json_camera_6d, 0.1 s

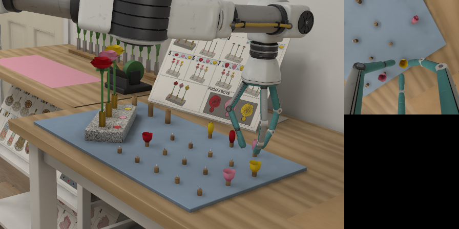R 184 69 1258, -5 95 30, 90 17 -39, 36, tips 0 -25 200, 21 12 199, -21 12 199. Base. Camera 515, 5 -95 -30
{"arm": {"position": [0.184, 0.069, 1.258], "rotation": [0.424, -0.251, 0.870, 0.904, 0.172, -0.391], "gripper": 0.036, "thumb": [0.000, -0.025, 0.200], "index": [0.021, 0.012, 0.199], "middle": [-0.021, 0.012, 0.199]}, "base": [0.000, 0.000, 0.000]}

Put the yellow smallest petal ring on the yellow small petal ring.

{"arm": {"position": [0.190, 0.076, 1.257], "rotation": [0.425, -0.250, 0.870, 0.904, 0.166, -0.394], "gripper": 0.036, "thumb": [0.000, -0.025, 0.200], "index": [0.021, 0.012, 0.199], "middle": [-0.022, 0.012, 0.200]}, "base": [0.000, 0.000, 0.000]}
